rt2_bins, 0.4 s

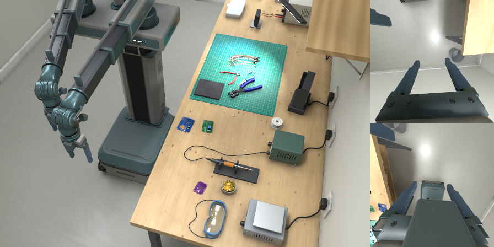R 689 58 262, 0 0 -100, 0 -100 0, 80. L 789 186 262, 0 0 -100, 0 100 0, 67. Camera 1408 816 1399, -61 -20 -77, -30 95 -1

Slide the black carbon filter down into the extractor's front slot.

0 128 128 128 128 128 128 0 103 194 128 128 129 128 189
